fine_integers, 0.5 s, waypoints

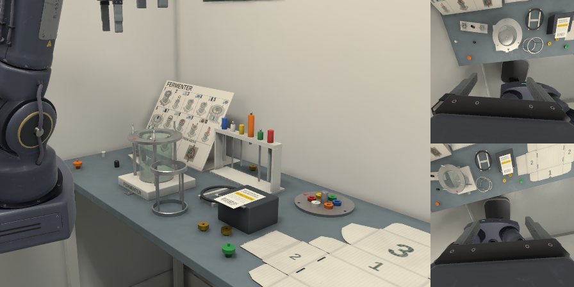R 366 -99 1316, 0 0 -100, 4 -100 0, 102. L 379 243 1255, 0 0 -100, 0 -100 0, 110. Base. Camera -10 -1057 1290, 47 84 -27, 87 -49 0
36608,-9937,131627,-31408,-660,45,10169,37885,24266,125522,-31400,3,-52,11000,0,0,0

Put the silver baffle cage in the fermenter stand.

39722,-5048,127266,-31144,-4015,16,6169,41090,30030,118364,-31402,3,-36,8299,0,0,-1
